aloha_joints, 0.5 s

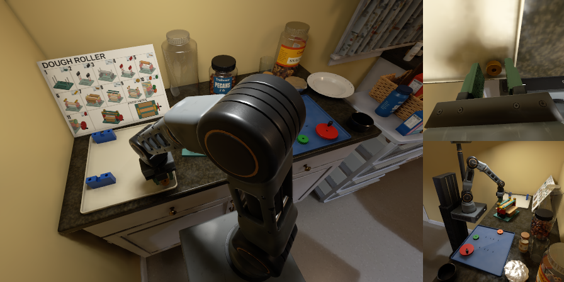R joints -35 10 126 0 44 30, 347 203 41, 0 0 -100, 9 -100 0, 37. Torso joints 520. Base. Camera 12 142 602, 59 -20 -78, -32 -95 0
[-0.616, 0.179, 2.193, -0.003, 0.771, 0.532, 0.39, 0.520, 0.000, 0.000, 0.000]

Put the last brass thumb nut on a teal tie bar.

[-0.617, 0.224, 2.209, -0.003, 0.709, 0.532, 0.00, 0.520, 0.000, 0.000, 0.000]
